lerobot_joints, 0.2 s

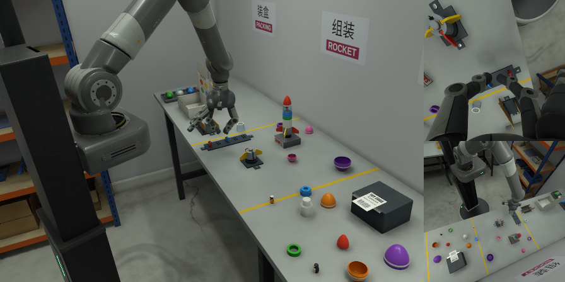R joints -2 47 15 104 -23 37 -120, 574 142 103, -3 5 -100, -70 71 6, 9, tips 0 -17 176, 30 125 157, 0 15 178, -30 125 157. Torso joints 871. Camera -237 -929 742, 51 73 -46, 78 -61 -10
{"j1.pos": -2.1, "j2.pos": 46.8, "j3.pos": 14.5, "j4.pos": 103.8, "j5.pos": -23.2, "j6.pos": 37.2, "j7.pos": -120.3, "grip.pos": 6, "thumb_x.pos": 0.0, "thumb_y.pos": -17.2, "thumb_z.pos": 175.7, "index_x.pos": 30.3, "index_y.pos": 124.7, "index_z.pos": 156.8, "middle_x.pos": 0.0, "middle_y.pos": 14.7, "middle_z.pos": 177.8, "ring_x.pos": -30.3, "ring_y.pos": 124.7, "ring_z.pos": 156.8, "t1.pos": 870.7}

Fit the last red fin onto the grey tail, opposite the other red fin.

{"j1.pos": -5.8, "j2.pos": 47.6, "j3.pos": 15.6, "j4.pos": 103.0, "j5.pos": -26.5, "j6.pos": 38.3, "j7.pos": -127.8, "grip.pos": 5, "thumb_x.pos": 0.0, "thumb_y.pos": -16.8, "thumb_z.pos": 176.0, "index_x.pos": 30.3, "index_y.pos": 124.8, "index_z.pos": 156.7, "middle_x.pos": 0.0, "middle_y.pos": 14.3, "middle_z.pos": 177.2, "ring_x.pos": -30.3, "ring_y.pos": 124.8, "ring_z.pos": 156.7, "t1.pos": 870.6}
